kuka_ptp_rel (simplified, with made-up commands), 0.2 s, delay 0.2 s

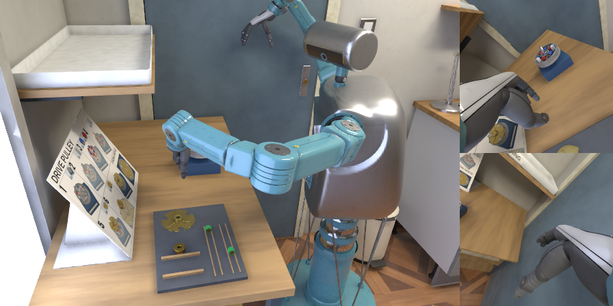R joints 157 68 -93 101 -80 103 -146, 418 -365 383, 0 0 -100, 100 0 0, 96, tips 15 -12 123, 21 106 124, 4 106 125. L joints 115 61 -100 92 118 -61 -35, 543 275 118, -1 -1 -100, -49 87 0, 21, tips 15 -22 124, 15 -71 126, 7 -44 75. Torso joints 244. Base. Camera 215 1153 694, 17 -86 -48, -98 -21 2

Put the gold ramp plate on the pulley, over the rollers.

R: PTP_REL {A1 -0.03, A2 0.17, A3 -0.01, A4 0.25, A5 0.00, A6 -0.04, A7 0.08}
L: PTP_REL {A1 -3.03, A2 -0.69, A3 -0.16, A4 -9.90, A5 2.93, A6 -7.29, A7 -15.06}
SET_torso({t1 1.0})
